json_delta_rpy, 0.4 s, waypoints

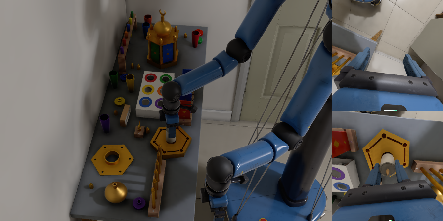R 532 -11 89, 0 0 -100, 0 100 0, 40. L 470 432 203, 0 0 -100, 0 100 0, 94. Base. Camera 724 1082 1404, -11 -67 -73, -99 16 0

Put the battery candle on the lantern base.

{"right": {"position": {"x": -0.1, "y": -1.1, "z": -1.7}, "grip": 0.01}, "left": {"position": {"x": -0.2, "y": -0.2, "z": 0.2}}}
